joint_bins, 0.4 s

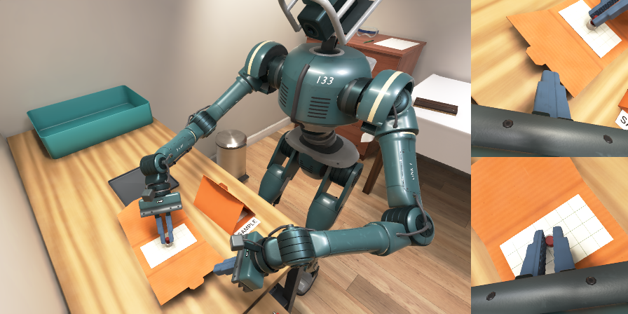R joints 52 15 -42 64 -116 66 -37, 629 -50 33, 30 57 -76, 88 -47 -1, 11. L joints 45 36 -40 85 -105 60 -30, 597 142 77, 42 -62 -66, -82 -57 1, 0. Torso joints 378. Base. Camera 791 403 658, -54 -58 -61, -72 69 -1

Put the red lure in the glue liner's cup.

128 128 128 127 129 128 125 60 128 128 128 128 128 128 128 1 128 128 128 128
